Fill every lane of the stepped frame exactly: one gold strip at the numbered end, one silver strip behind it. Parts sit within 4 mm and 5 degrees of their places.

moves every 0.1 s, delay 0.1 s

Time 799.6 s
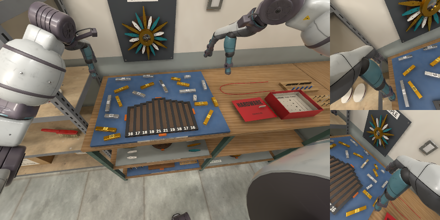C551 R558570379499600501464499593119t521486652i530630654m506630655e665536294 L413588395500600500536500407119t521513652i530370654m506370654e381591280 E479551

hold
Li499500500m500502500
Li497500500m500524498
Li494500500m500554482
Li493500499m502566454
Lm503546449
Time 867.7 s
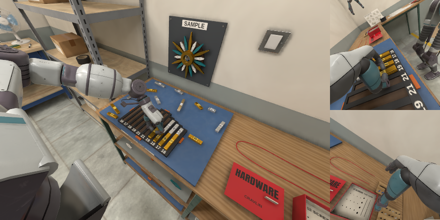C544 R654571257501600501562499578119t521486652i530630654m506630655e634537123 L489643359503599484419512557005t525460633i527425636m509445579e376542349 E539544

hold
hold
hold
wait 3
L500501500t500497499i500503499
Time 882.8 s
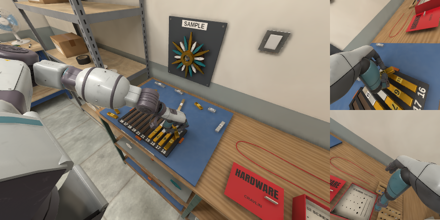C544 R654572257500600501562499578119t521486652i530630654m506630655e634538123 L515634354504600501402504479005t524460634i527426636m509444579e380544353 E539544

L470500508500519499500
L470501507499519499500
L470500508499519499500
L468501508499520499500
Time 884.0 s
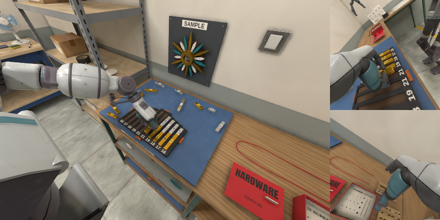C544 R654572257500600501562499578119t521486652i530630654m506630655e634538122 L481638362509599495417511555005t524460633i527426636m509444579e364542338 E539544

hold
hold
hold
hold
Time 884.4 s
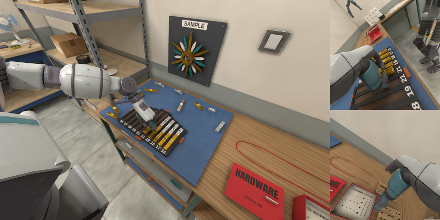C544 R654572257500600501562499578119t521486652i530630654m506630655e634537123 L480639362509599494419510558005t524460633i527426636m509444579e365542339 E539544

hold
hold
hold
L499501500
L499504500
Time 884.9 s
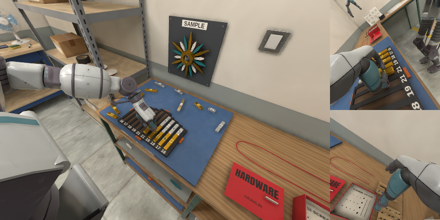C544 R654572257500600501562499578119t521486652i530630654m506630655e634538122 L480639362508599494419510558005t524460633i527426636m509444579e365542339 E539544

L499507500500501500500
L499508500
L499507500
L500506500
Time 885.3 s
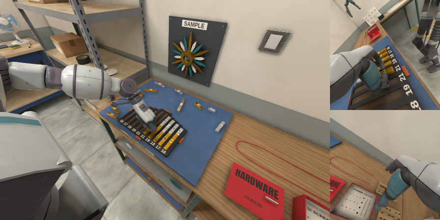C544 R654572257500600501562499578119t521486652i530630654m506630655e634538122 L480642362508599494420510559005t524460633i527425636m509444579e366543340 E539544

L500504500
L500503500
hold
hold
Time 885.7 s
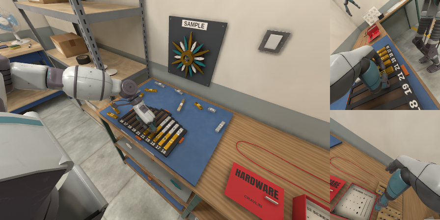C544 R654572257500600501562499578119t521486652i530630654m506630655e634538123 L480644362508599494420510559005t524460633i527425636m509444579e367543340 E539544

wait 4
L500501501t501497499i501503499
Lt500499500i500501500
L500500500t500501500i500499500
L500497500
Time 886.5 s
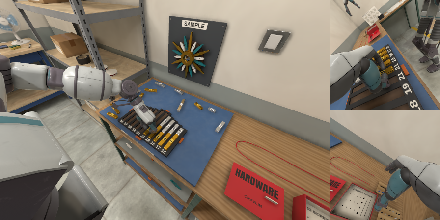C544 R654572257500600501562499578119t521486652i530630654m506630655e634538123 L480644363508599494420510559005t524460633i527425636m509444579e367543341 E539544

L501490501t500502500i500498500
L503482503500499500500t500503500i499496500m500501505
L510478510500498500500t500502500i499497499m500500507
L518479520499497500500t500501500m500500507
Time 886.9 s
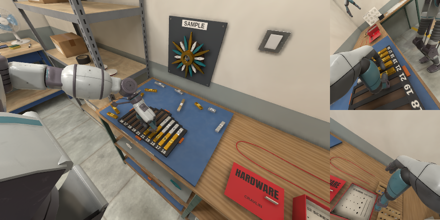C544 R654572257500600501562499578119t521486652i530630654m506630655e634538122 L480640363508599494419510558008t524462633i526423636m509445580e366543340 E539544

L528487531499496500500m500500507
L535496537499496500500m500501506e530496529
L538500541500495500500m500501505
L539499542501495499500
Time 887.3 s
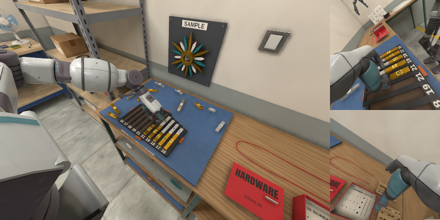C544 R654572257501600501562499578119t521486652i530630654m506630655e634537123 L490634374509599494417511554009t524463633i526421635m509445590e374542347 E539544

L538500540501495499500
L537500540501496499500e539500526
L537500540500496500500e541499525
L538500541500496500500e543500524
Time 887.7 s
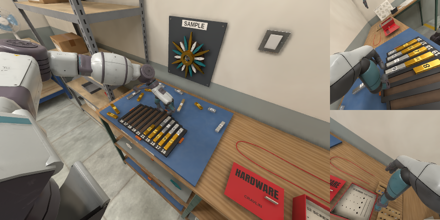C544 R654572257501600501562499578119t521486652i530630654m506630655e634537123 L505634390510599494413511549009t524463633i526421635m509446592e389542359 E539544

L538502540501495500500e541503521
L538502540501495499500e540504518
L535506537501495499500e540506516
L530512533501496499500e539509514
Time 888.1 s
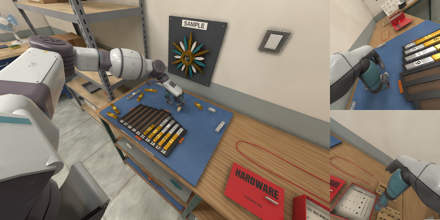C544 R654572257501600501563499578119t521486652i530630654m506630655e634537122 L520634406510599494411512543009t524463633i526421635m509446592e406543368 E539544

L522517523501496500500
L513516515501497500500
L506510507
hold
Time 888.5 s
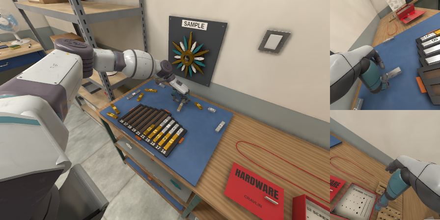C544 R654572257500600501562499578119t521486652i530630654m506630655e634537122 L530640417511599495409512539009t524463633i526421635m509446592e419546372 E539544

hold
hold
hold
hold
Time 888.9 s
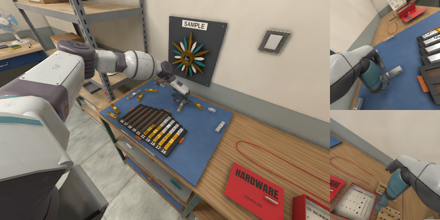C544 R654572257501600501562499578119t521486652i530630654m506630655e634537123 L531641417511599496409512539009t524463633i526421635m509446592e420547372 E539544

hold
L499506500
L499511501
L499514500
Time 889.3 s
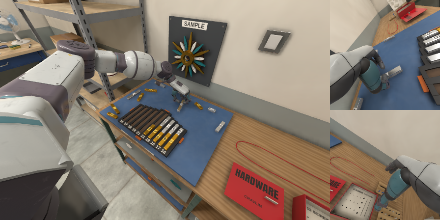C544 R654572257500600501562499578119t521486652i530630654m506630655e634537123 L531641417511599496409512539009t524463633i526421635m509446592e420547372 E539544

L500512500t500498500i500502500
L500508500t500495500i500505500
L500504500
L500501500t500496500i500505500
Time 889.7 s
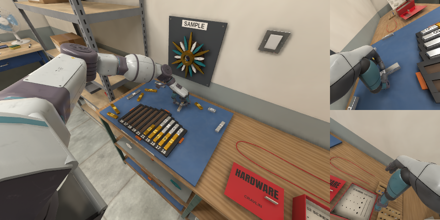C544 R654572257500600501562499578119t521486652i530630654m506630655e634537122 L530646417511599495409512539006t524461633i526423635m509446592e421550372 E539544

Lt500501499i500501499
Lt501499498i501503498m500500499
Lt501497497i501505497m500501496
Lt501495498
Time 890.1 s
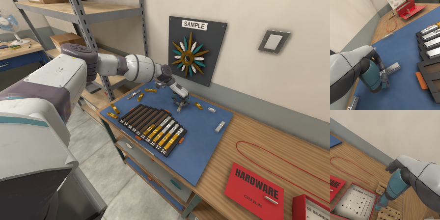C544 R654572257500600501562499578119t521486652i530630654m506630655e634537123 L531646417511599496409512539004t524460633i527425635m509446592e421550372 E539544

L499495500i501505498m500500496
L498487499m500500496e496491500
L494479495500501500500m500500496e489486498
L487475487500503500500t501494498i501506498m500500496e480486495
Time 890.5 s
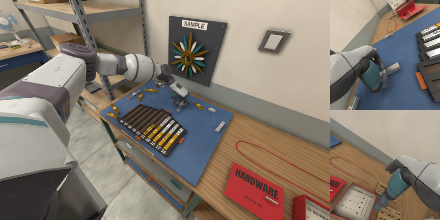C544 R654572257500600501562499578119t521486652i530630654m506630655e634537122 L530644417511599496409512539004t524460633i527425635m509446587e420549372 E539544

L478477478500505500500e471488491
L470481471500506500500m500500496e463489487
L465488467499506500500e461492485
L463496465499506500500e461496483
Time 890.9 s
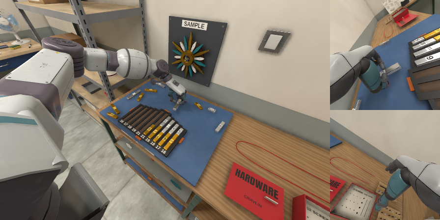C544 R654572257500600501562499578119t521486652i530630654m506630655e634538123 L522635410511599496411511544004t524460633i527425636m509446582e409544369 E539544

L464499465499506500500m500498498e463497482
L464500465499506500500e464498481
L466503466499506500500e468500482
L468507469499507500500e474502484
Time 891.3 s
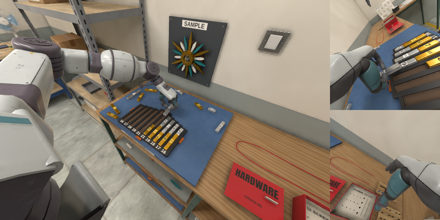C544 R654572257500600501562499578119t521486652i530630654m506630655e634538122 L508634396511599495415512551005t524460633i527425636m509445579e394542361 E539544

L475512475499506500500
L483515484499504501500
L491513491499503501500
L497506498
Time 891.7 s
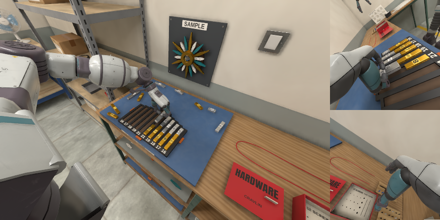C544 R654572258500600501562499578119t521486652i530630654m506630655e634538123 L498638385510599494419512557005t524460633i527425636m509445579e385543356 E539544

hold
L500500500
hold
hold
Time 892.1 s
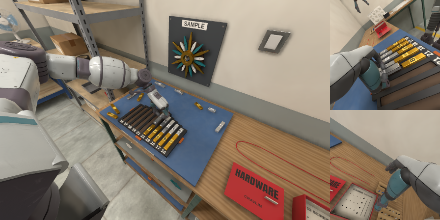C544 R654572257500600501562499578119t521486652i530630654m506630655e634537123 L497640385510599493420512558005t524460633i527425636m509445579e385543356 E539544

hold
hold
L499503498
L499506497500501500500
L498508496
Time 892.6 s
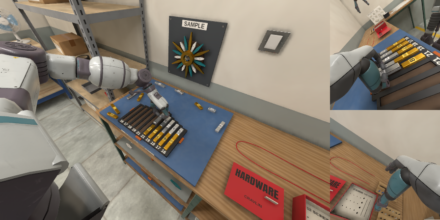C544 R654572257500600501562499578119t521486652i530630654m506630655e634537123 L497640384510599493420512558005t524460633i527425636m509445579e385543356 E539544

L498506497
L498505498
L499505499
hold
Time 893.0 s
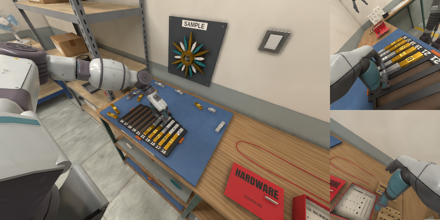C544 R654572257500600501562499578119t521486652i530630654m506630655e634537123 L496643383510599493420512559005t524460633i527425636m509445579e385544356 E539544

L500502500
hold
hold
hold
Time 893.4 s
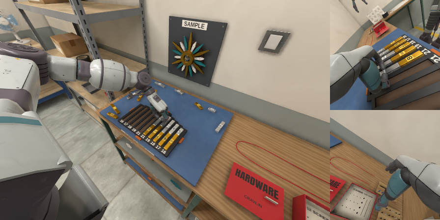C544 R654572257500600501562499578119t521486652i530630654m506630655e634537123 L496644383510599493420512559005t524460633i527425636m509445579e385544356 E539544

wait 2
L500501500t500497499i500503499
Lt499500500i500501500
L500499500t500501500i500499500
L500497500
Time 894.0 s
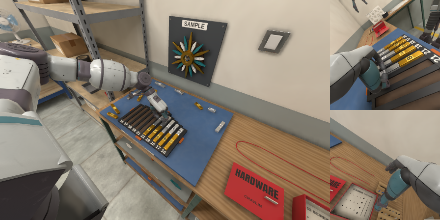C544 R654572257500600501562499578119t521486652i530630654m506630655e634537123 L496644383510599493420512559005t524460633i527426636m509445579e385544356 E539544

L500489500500499500500t500502500i500498500
L497482500500497500500t500502500i499496500m500501506
L490478501500491500500t500501500m500500507
L482479501500485500500m500500507
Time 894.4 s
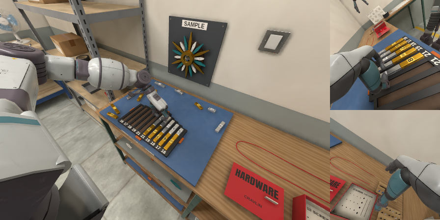C544 R654572257500600501562499578119t521486652i530630654m506630655e634537122 L495640383510599493419512558008t524462633i527423636m509445580e383544355 E539544

L473486503500481500500m500500507
L466494504500479499500m500501506
L463500504500479499500m500500505
L463501504500479500500
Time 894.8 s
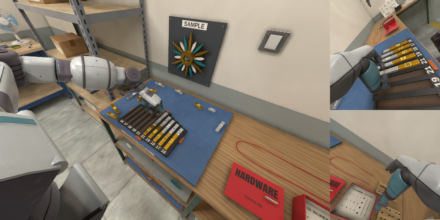C544 R654572257500600501562499578119t521486652i530630654m506630655e634538123 L486634384511599496408512537009t524462633i526421636m509446590e370542344 E539544

L464500505500479500500
L464500504500478500500e469500462
L464500504500478500500e471502461
Re500499500 L464500504500479500500e474502462
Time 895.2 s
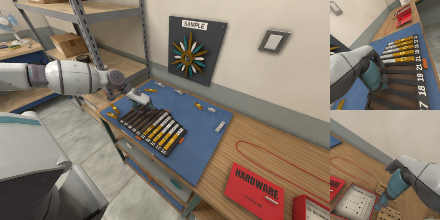C544 R654571257500600501562499578119t521486652i530630654m506630655e634538122 L471634386512599499401512508009t524462633i526421636m509445593e357541329 E539544

L465498505501479499500
L464500504501479500500
L463503503500479500500
L464500505500479500500
